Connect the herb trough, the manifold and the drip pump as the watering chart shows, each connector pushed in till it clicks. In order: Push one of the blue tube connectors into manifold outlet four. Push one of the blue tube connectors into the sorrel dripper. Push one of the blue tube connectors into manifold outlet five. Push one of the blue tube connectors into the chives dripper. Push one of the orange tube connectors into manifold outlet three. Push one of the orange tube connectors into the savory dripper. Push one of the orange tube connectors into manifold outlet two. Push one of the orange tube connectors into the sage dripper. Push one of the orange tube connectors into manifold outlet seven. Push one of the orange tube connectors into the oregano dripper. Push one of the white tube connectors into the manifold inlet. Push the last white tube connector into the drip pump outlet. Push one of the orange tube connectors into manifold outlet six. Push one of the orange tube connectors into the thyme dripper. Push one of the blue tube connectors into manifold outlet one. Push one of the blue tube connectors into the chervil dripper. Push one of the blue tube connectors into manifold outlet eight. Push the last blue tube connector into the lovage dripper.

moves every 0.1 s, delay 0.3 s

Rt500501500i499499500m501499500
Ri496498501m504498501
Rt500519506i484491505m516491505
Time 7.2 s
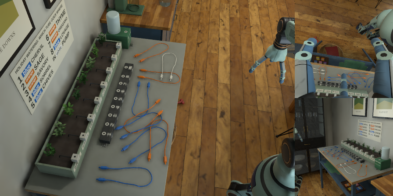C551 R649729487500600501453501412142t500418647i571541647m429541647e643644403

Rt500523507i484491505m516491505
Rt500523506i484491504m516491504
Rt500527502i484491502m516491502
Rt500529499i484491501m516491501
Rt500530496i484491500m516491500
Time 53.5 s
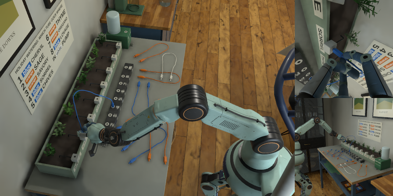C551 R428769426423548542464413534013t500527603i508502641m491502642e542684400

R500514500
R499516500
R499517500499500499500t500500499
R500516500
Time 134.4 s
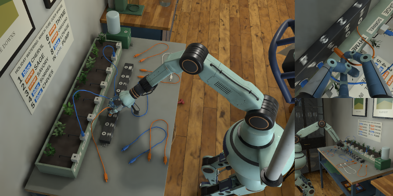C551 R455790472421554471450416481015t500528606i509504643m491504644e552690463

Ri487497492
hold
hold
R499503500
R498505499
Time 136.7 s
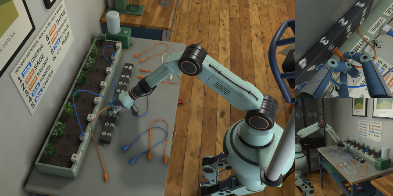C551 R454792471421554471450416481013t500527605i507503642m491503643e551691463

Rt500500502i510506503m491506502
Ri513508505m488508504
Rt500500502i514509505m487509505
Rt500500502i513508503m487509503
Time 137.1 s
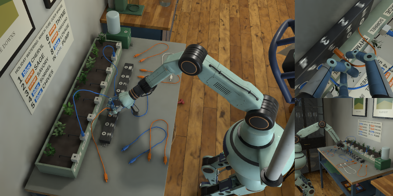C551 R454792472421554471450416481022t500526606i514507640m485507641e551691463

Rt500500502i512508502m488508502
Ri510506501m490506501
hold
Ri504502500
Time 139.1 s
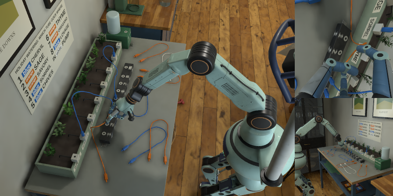C551 R460785453440577478420446528065t500526609i539522647m456526647e556676448

R498500482492509489500
R498500480492510488500
R497501479492511487500
R497501477491512486500
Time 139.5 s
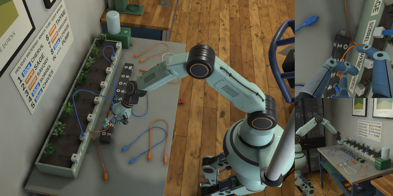C551 R459785445450583477418462542062t500526609i539522647m460524647e554676444

R496500473489513484500
R496500469488515482500
R495500466487517480500
R495501463485519478500
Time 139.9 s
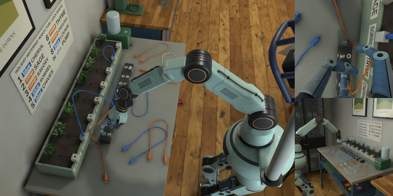C551 R458786435463589473421485559061t500526609i539522647m461523647e551679440

R495501461484520476500
R495501460484520476500
R495502460484520477500
R495505460484520477500
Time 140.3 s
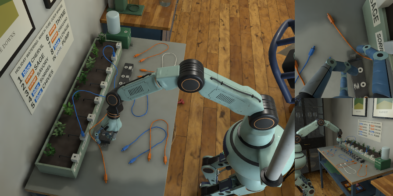C551 R457786419483591461441522577061t500526609i539522647m461522647e545688436

R495514462485519479500
R496523466487516482500
R498525478491510489500
R500521491
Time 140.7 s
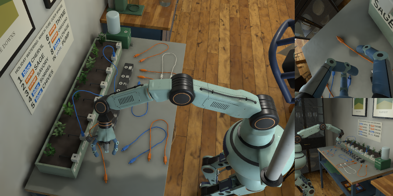C551 R455787401499583444479555581061t500526610i539522647m461522647e538704433

R500511498
hold
R500501500
hold
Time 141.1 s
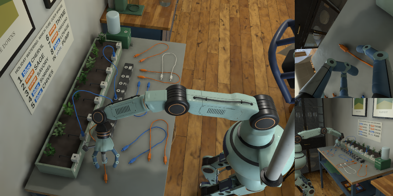C551 R455797393503576436497564576061t500526609i539522647m461522647e534718431

Ri490495500m508495500
Ri493496502m507496502
Ri493496502m507496502
Ri493496501m508496501
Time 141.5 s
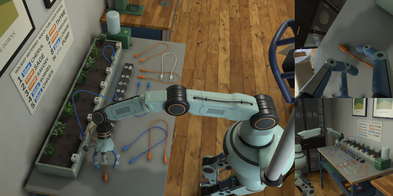C551 R455797393503576435496565576061t500526610i539522647m461522647e534718431

Ri491495500m510495500
Ri490494499m510494499
Ri490494499m510494499
Ri490494498m510494498
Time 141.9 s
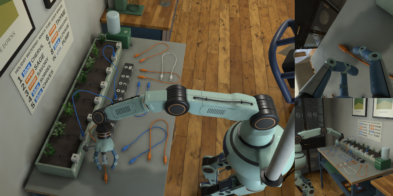C551 R455797393503576435496565576046t500526609i529517648m471517649e534718431

Ri493496499
hold
hold
R500501499
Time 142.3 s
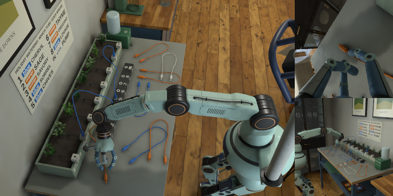C551 R455797393503576435496565576028t500526610i518510647m482510647e534718431

R499502497501499500500
R499502495501498500500
R500503495501498500500
R500503495502498500500
R500503495
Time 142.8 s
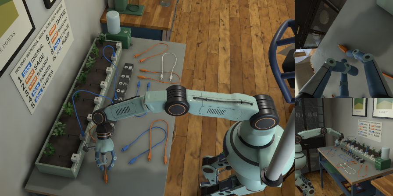C551 R454797392503577436496564577024t500526609i515509647m485509646e534719430

R500503494501498500500
R500503495501498500500
R500503495501498500500
R500503495501498500500
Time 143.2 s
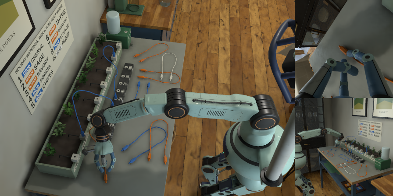C551 R454799390505578438494563578024t500526609i515509647m485509646e533721428

R500503495501499500500
R500503495501499500500
R500503495502498500500
R500503495
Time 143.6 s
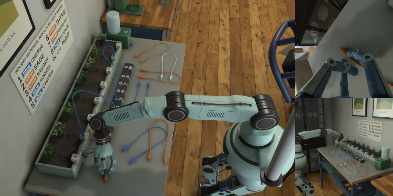C551 R455800388507579439491561579024t500526610i515509647m485509646e533725427

R500502497
R500503499
R500504500
R500504500500499500500
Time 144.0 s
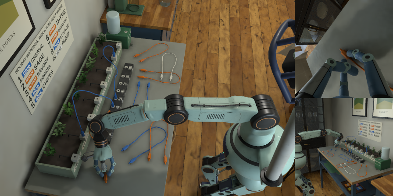C551 R455801386508580441490560580024t500526609i515509647m485509646e533727425

R500503500
R500503500
R500503500
R500504500
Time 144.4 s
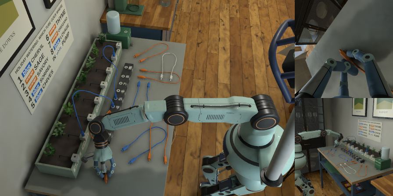C551 R455803386508580441489560580024t500526610i515509647m485509646e533729425

R500500500
Ri501503501m500502501
Ri501504501
Ri501503501
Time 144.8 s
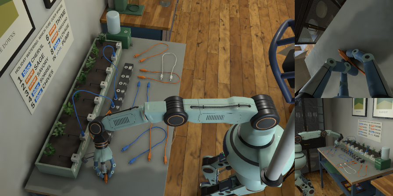C551 R455804386508580441489560580023t500526609i515507646m485508646e533730425

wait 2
Rt500501497i498500501m502498501
Ri486493492m513492492
Rt500501497
Ri488494493m512495493
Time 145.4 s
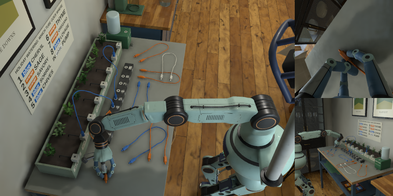C551 R455803386509580441489560580024t500526609i515509647m485509647e533729425

Ri489498495m511501495
Ri489500496m510502497
hold
hold
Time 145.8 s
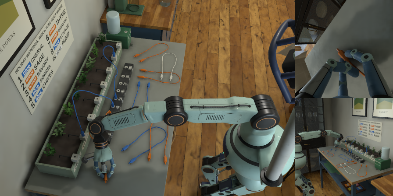C551 R455803386509580441489560580019t500527606i513504645m488502644e533730425

hold
R500488500t500499497
R500476503501500501500
R500468518504497505500
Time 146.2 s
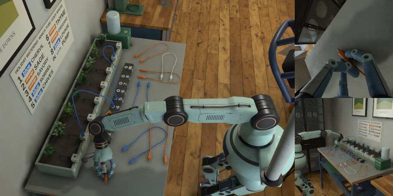C551 R455803386509580441489560580020t500527606i513506645m488504645e533730425

R500466535508493508500
R501472548512490510500t500500501
R501482554514489512500
R501486557514488513500
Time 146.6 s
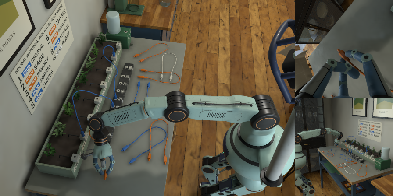C551 R454795389507582443486557581019t500527603i513506645m488504645e534720426

R501487558515488513500
R501488558515488513500
R501488558515489513500
R501488558515489513500
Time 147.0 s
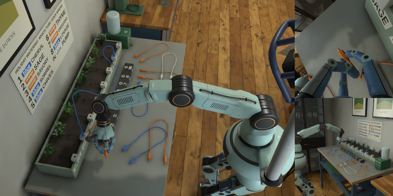C551 R455786412499592460464537586019t500527604i512506645m488504645e538703432

R501488558515488513500
R501488558515488513500
R501488558515489513500
R502488559515489514500
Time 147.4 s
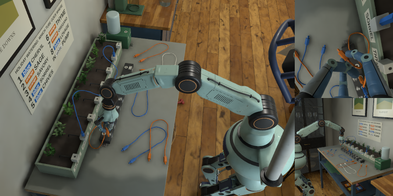C551 R455780438485597479445509583019t500527604i512506645m488504645e544690439

R502488559514489514500
R502489558514489513500
R501489559515489513500
R501490555514489513500
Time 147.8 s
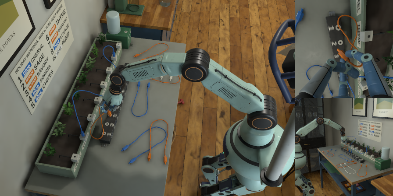C551 R455775464467594496432480571019t500527604i513506645m488505645e551681446

R501490552513490512500
R502491546512492510500
R502493540510492509500
R501494535509493509500
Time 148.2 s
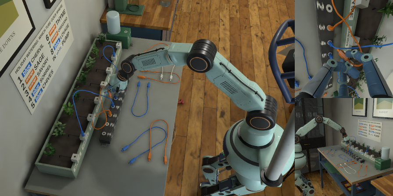C551 R455770490449586508428453551019t500527604i513506645m488505645e557677454

R500494533508494508500
R500494532508494508500
R500494532508493508500
R500494534509493508500
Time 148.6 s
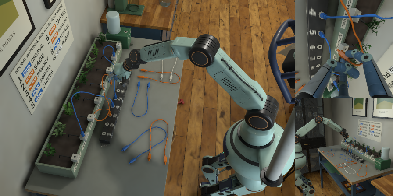C551 R455766508437576513431436534020t500527604i513505645m488505645e560677461

R499495536509493508500
R496500541510492509500
R492506542510492510500
R489511528506495507500
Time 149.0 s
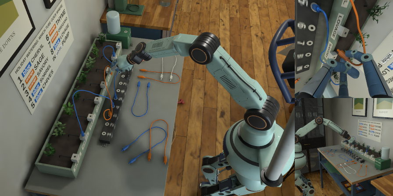C551 R455764523427567515436426519019t500527604i513505645m488505645e562680468

R489514511
R493510501
hold
R500500500
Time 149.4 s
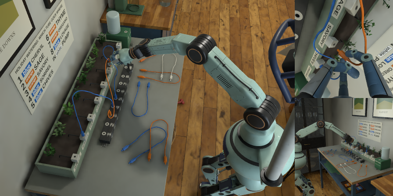C551 R452765538418556515444417504020t500527604i513505645m488505645e560690478

hold
hold
R500502500499500500500
R500503501498500500500
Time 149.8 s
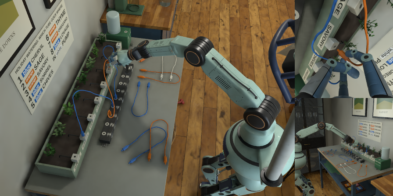C551 R450768539418555515445417503020t500527604i513505645m488505645e559693478

R500504501497500500500
R499504501497500501500
R499505501498500501500
R500505501499500500500
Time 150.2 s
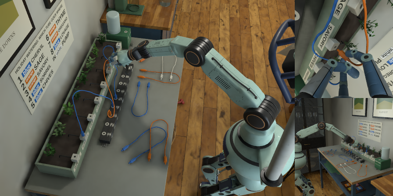C551 R450769539418555514445417505019t500527604i513505645m488505645e559694479

R500504500
R500504500
R501505500
R501505500
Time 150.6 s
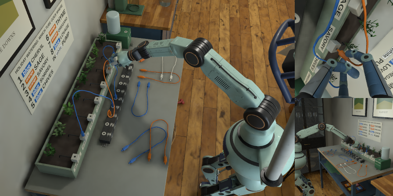C551 R450771539418555512445417507020t500527604i513505645m488505645e559696480

R501505500
R501506499
R500506500
R499506500
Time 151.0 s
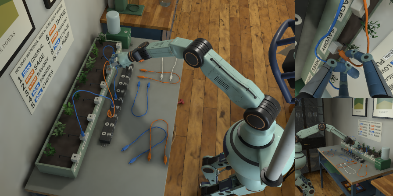C551 R450772539418555512445417507020t500527604i513506645m488506645e559697480

R499507501
R499507501
R500500500500500500500
hold
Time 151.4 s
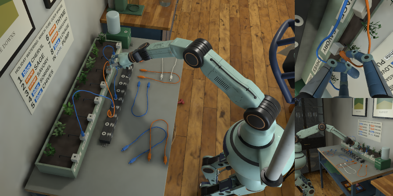C551 R450773539417555512445417507021t500527604i512507646m488507646e558697480

hold
hold
hold
hold
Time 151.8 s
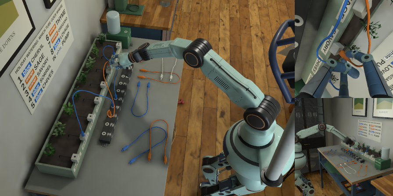C551 R450773539417555512446416507021t500527604i513507646m487507646e558697480

R500501499500500499500t500499506i503502500m496503500
Rt500499503i506503499m494503499
R500501500i506503499m494503499
Ri507504499m494503499
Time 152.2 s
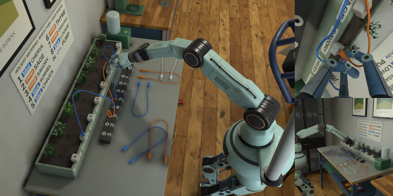C551 R450773539417555512445416507021t500526604i513507646m487507646e558697480

Rt500500501i502501501m499501501
Ri499500502m501500502
Rt500500502i497499502m503499502
hold
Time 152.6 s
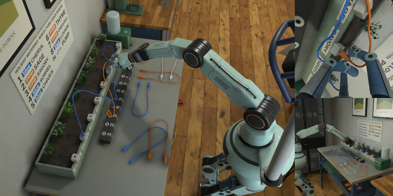C551 R450774539418556512445417507030t500526607i519511644m481511644e558697480

Ri498499500
hold
hold
R498496500
R497492500
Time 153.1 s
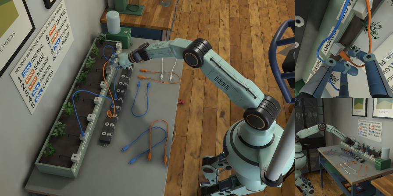C551 R450774539418556512445417507027t500526609i517510647m483510647e558697480

R497490500
R497491500
R498495500
hold
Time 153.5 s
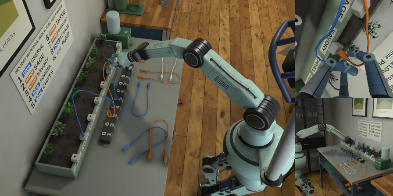C551 R450772539418556512445417507027t500526609i517510646m483510647e558697480

hold
Rt500502497i494496501m506496501
Ri486492493m514492493
hold
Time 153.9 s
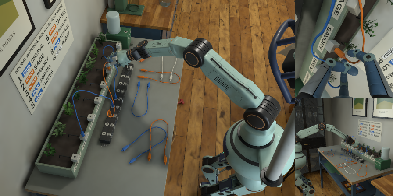C551 R449770539418556512445417507027t500526609i517510646m483510647e558696480

Rt500500499i487492492m513492492
R500500500i487493491m513493491
Ri486494491m514494491
Rt500500499
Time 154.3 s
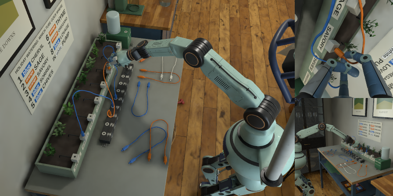C551 R449770539418556512445417507015t500528607i508504643m491504644e558696480

Ri487496492
Rt500500499m514496492
hold
hold
R500502501
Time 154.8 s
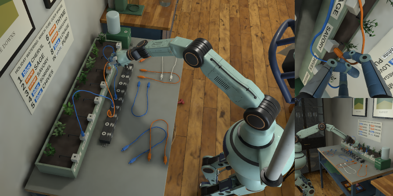C551 R449769539418555513445417507013t500527605i508502642m492502643e558696480

R498504501
R498507500
R499511500
R500515500
R500517500t500500498
